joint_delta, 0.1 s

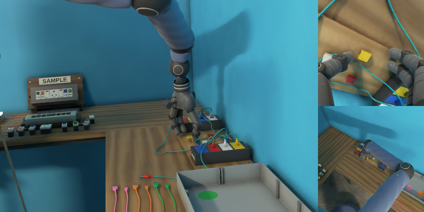R joints 80 21 -108 85 -58 -11 45, 809 -3 39, 10 13 -99, -30 95 9, 70, tips 0 -47 175, 15 46 177, -15 46 177. Torso joints 864. Base. Camera 340 -1481 537, 23 94 -24, 97 -25 -6

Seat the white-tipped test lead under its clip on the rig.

R496498498496501496498501t500500500i500500500m500500500
